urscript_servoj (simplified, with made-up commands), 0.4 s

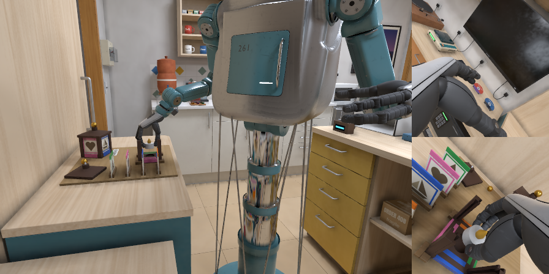R joints -43 17 19 120 3 -49 40, 207 -435 80, 1 1 -100, 80 -60 0, 32, tips 15 22 124, 24 69 125, 6 69 125. L joints -23 14 40 121 94 -68 28, 328 307 326, 29 -95 -15, -94 -31 16, 96, tips 15 12 123, 21 -106 124, 4 -106 125. Torso joints 528. Base. Camera 834 395 375, -75 -62 -25, -64 77 1
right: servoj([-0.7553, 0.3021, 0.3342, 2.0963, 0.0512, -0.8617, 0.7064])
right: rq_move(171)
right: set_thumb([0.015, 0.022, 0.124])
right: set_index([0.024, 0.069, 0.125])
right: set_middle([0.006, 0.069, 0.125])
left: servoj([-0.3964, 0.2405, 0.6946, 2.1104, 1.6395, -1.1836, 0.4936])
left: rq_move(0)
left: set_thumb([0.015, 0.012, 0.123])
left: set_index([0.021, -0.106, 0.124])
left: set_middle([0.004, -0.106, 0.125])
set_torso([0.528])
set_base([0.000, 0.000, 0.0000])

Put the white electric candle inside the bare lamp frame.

right: servoj([-0.7440, 0.2989, 0.3254, 2.0551, 0.0534, -0.8276, 0.7050])
right: rq_move(209)
right: set_thumb([0.016, 0.030, 0.123])
right: set_index([0.024, 0.067, 0.124])
right: set_middle([0.006, 0.065, 0.124])
set_base([0.000, 0.000, -0.0001])
